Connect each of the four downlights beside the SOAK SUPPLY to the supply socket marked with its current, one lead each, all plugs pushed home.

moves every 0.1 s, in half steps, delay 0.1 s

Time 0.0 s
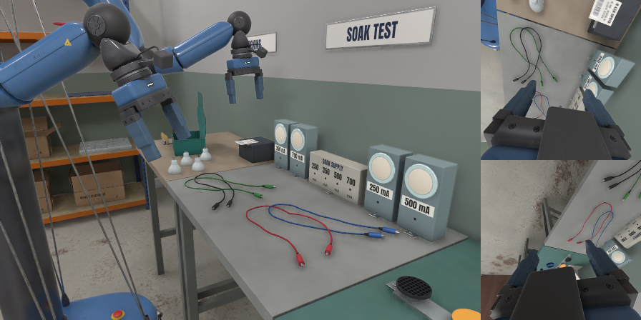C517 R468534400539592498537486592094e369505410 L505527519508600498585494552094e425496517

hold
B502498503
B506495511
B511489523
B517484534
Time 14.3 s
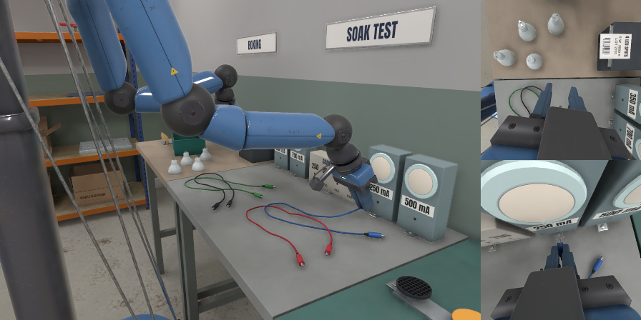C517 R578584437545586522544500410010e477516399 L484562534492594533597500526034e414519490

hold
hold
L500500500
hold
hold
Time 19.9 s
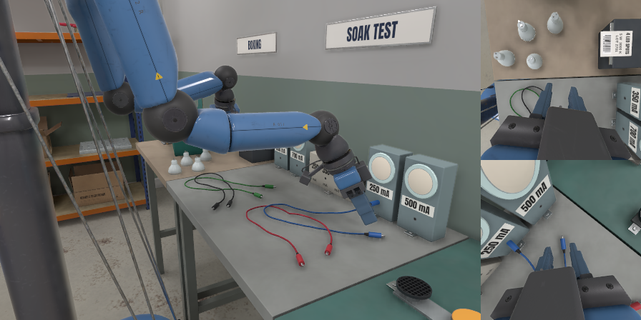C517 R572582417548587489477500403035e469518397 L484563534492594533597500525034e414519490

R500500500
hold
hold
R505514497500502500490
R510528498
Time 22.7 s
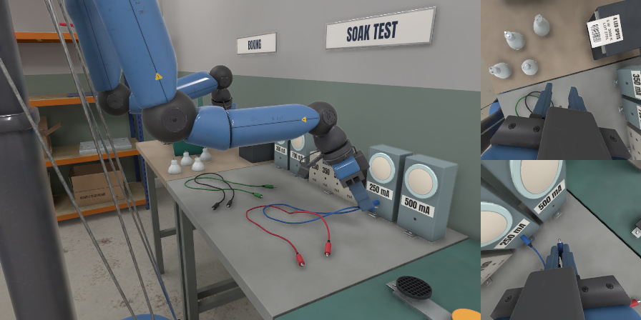C517 R571576424550587494488500401010e469518397 L484563534500594534600500499034e410520489

R457500597500478500500 L504500500500536500500
R456500598500478500500 L504500500500536500500
R455500596500478500500 L504500500500536500500
R457500596500478500500 L502500499500536500500
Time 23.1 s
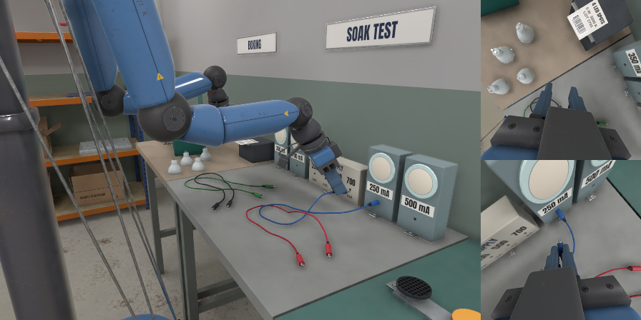C517 R562576446550586502504500400010e466518400 L485563534509594533596500472034e406520488

R457500596501476502500 L501500497500536500500
R455500596501476502500 L504498498500536500500
R455500596502478499500 L504498498500536500500
R457500597502478499500 L504500498500536500500
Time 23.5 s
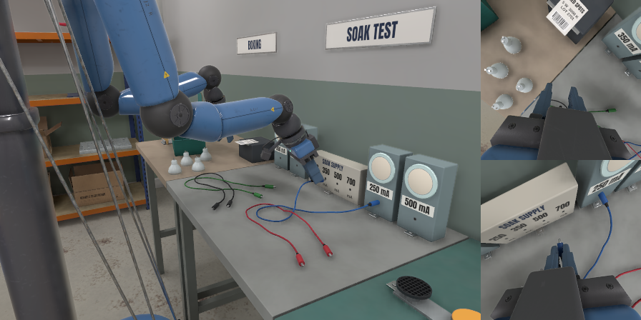C517 R551576470549586512523500403010e466517407 L486563533519594528582500443034e402520486

R457500596501478502500 L502500499500534500500
R470508591501478502500 L502498499500530500500
R496528581500478500500 L501498497499522498500
R517536560500482500500 L501500497500514500500
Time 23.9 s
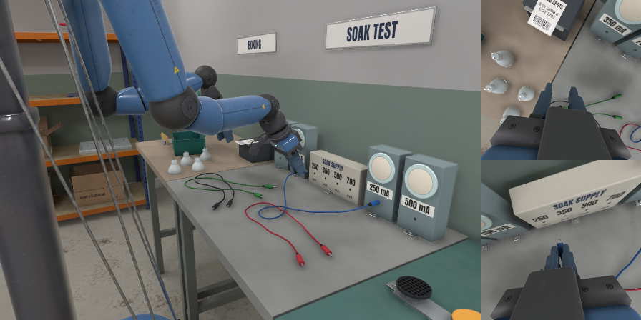C517 R545579489546586519539499408010e470514416 L486562533525594523568500426034e401521486

R529528537503490501500
R527516516503494501500
R515506504
R504500500
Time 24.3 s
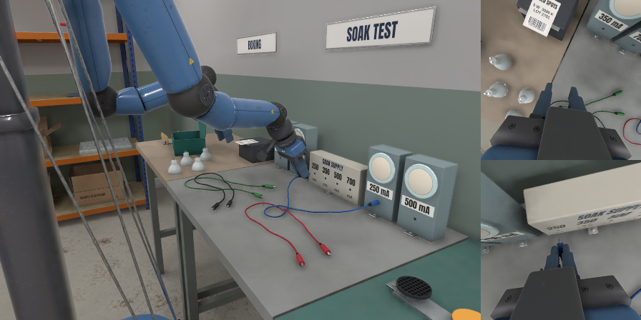C517 R550583495545587522544500410010e475511422 L487563533525594523566500425034e400521486

hold
R500500500
hold
hold
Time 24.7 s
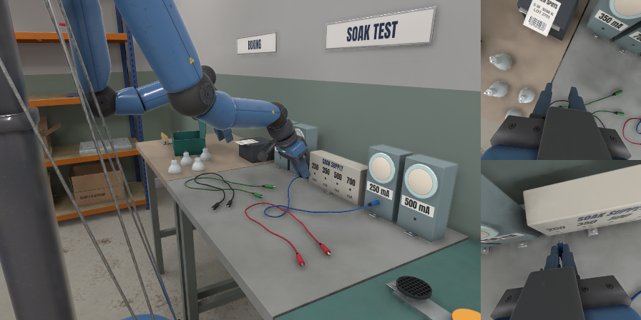C517 R550583495545586523544501410010e476510422 L487563533525594523566500425034e401521486

hold
hold
R505500502
R511500506497500499500
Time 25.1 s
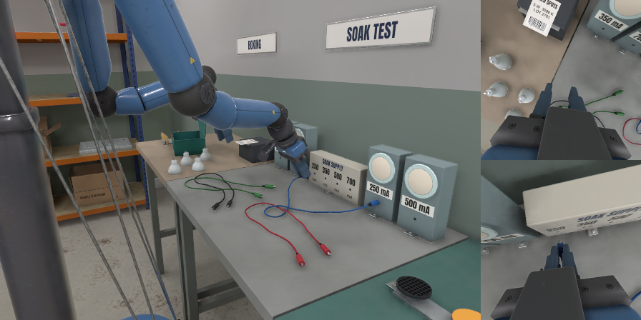C517 R551583495545586523544501410010e476510422 L487563533525594523566500425034e401521486

R512500507
R511498506500500500500
R511500504
R511498506
